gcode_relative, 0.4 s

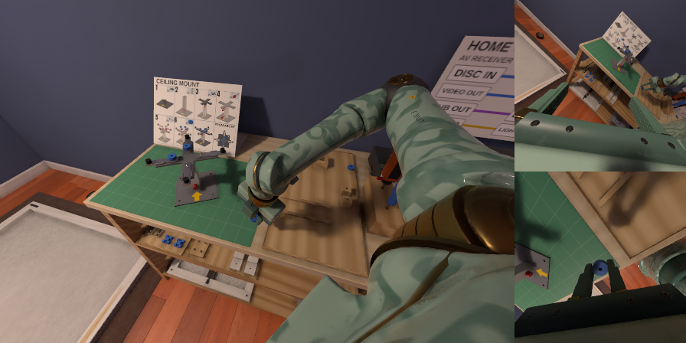R 379 -242 85, 24 -1 -97, -96 -13 -24, 25. L 292 367 317, 67 -56 -49, -46 -83 32, 110. Base. Head -40 43. Camera 140 -53 532, 57 -47 -68, -64 -77 0

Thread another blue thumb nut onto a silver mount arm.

T1 G91 G1 X72.8 Y20.8 Z35.7 A-14.2 B-5.4 C35.7 S0.0
